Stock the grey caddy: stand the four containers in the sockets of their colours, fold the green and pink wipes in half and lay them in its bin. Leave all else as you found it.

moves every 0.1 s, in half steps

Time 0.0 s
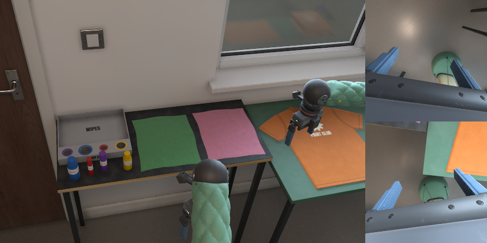C544 R625750494500600500583500556110e747720518 L530738390500600500583500556110e539706266

R503498500 L503496500
B501501500
B504504499
B507508499
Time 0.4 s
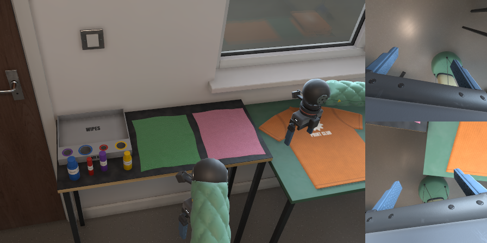C544 R624749495500600500583500556110e746720518 L529737390500600500583500556110e538706266

B511512498
B515516498
B518520497
B521523496
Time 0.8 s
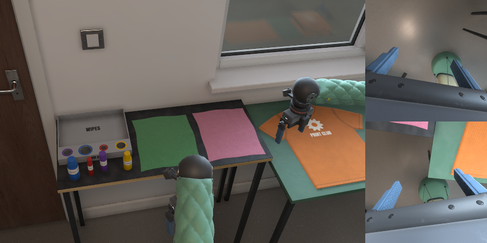C544 R615750497500600500583500556110e738720519 L519738393500600500583500556110e529706269

R504496498 L504496498 B525527496
B528530496
B530533495
B532535494
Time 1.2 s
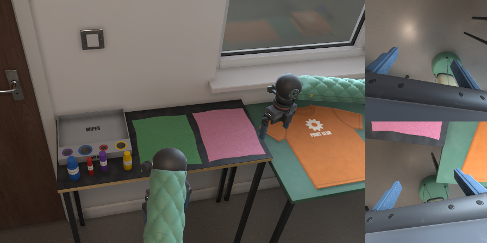C544 R600750501500600500584500554110e724720521 L503738399500600500584500554110e512706274

B534537494
B536539494
B537540494
B539542494
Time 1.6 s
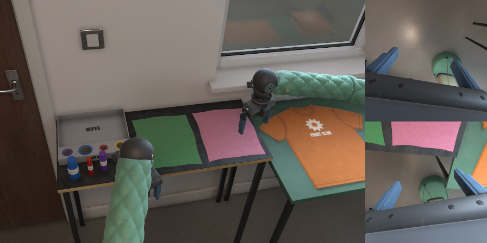C544 R581750507500600500585500553110e706720524 L481738406500600500585500553110e489706281

B538541494
B539542494
B539542494
B538541494
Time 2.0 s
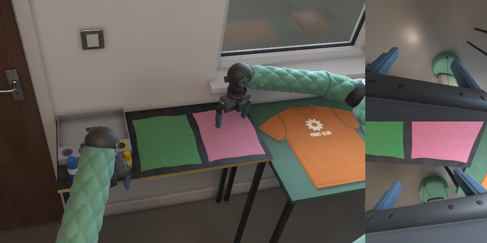C544 R560750513500600500586500551110e686720528 L459738414500600500586500551110e464706289

B537540494
B535538494
B534536494
B533536495
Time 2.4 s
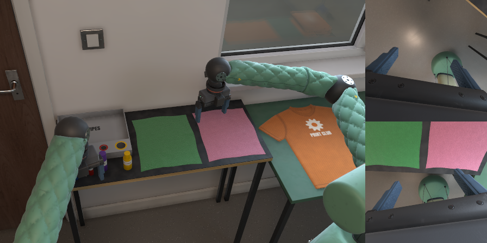C544 R542749519500600500587500550110e667720532 L439737422500600500587500550110e441706297

B530533495
B527530495
B524526496
B522524497
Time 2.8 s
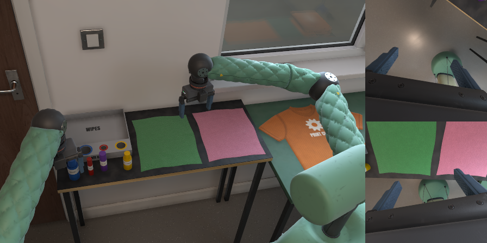C544 R528750524500600500587500549110e653720536 L423738428500600500587500549110e423706303

B518519497
B514516497
B511512498
B508508499
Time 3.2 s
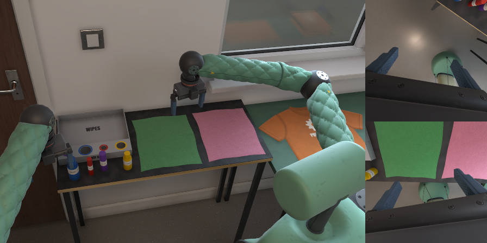C544 R521750526500600500588500548110e645720537 L416738431500600500588500548110e414706307

hold
hold
hold
hold
